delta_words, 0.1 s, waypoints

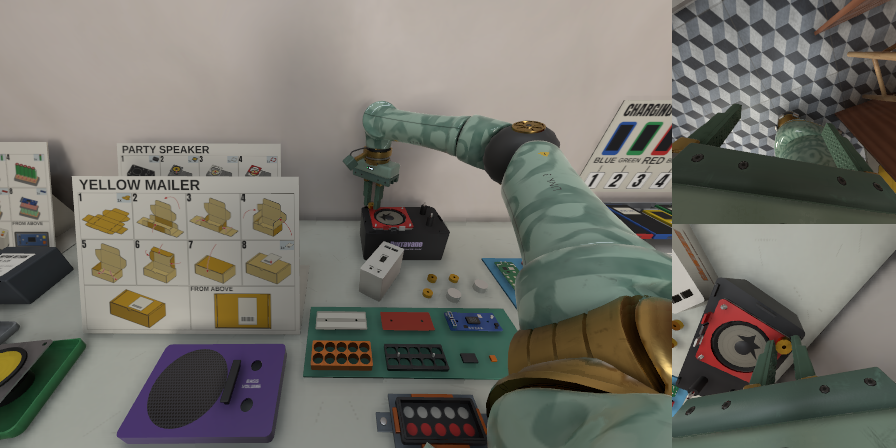R 100 333 599, -1 100 1, -74 -1 67, 21. L -415 628 -128, 0 100 0, 59 -1 81, 110. Base. Head -44 34. Camera 1268, 0 56 83, 100 0 0

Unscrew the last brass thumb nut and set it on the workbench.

R right 1 down 1 away 1 cw 4 open 10 L up 1 cw 1 B500500501 E503501
